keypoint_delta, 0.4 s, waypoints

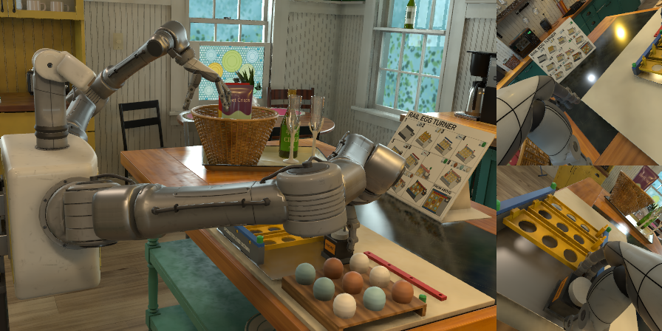R 238 493 1165, 0 100 0, -42 1 91, 62, tips 12 12 134, 26 90 136, 7 90 135, -11 44 71. L -117 265 1613, 0 100 0, -99 0 -12, 104, tips 9 10 133, 25 -112 135, 6 -113 135, -11 -113 131. Base. Camera 561, 1 27 96, 100 -4 0

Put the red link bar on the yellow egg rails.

R500414500501500500501500500t500500500i500501500m500500500r500500500 L500500500 B500500500
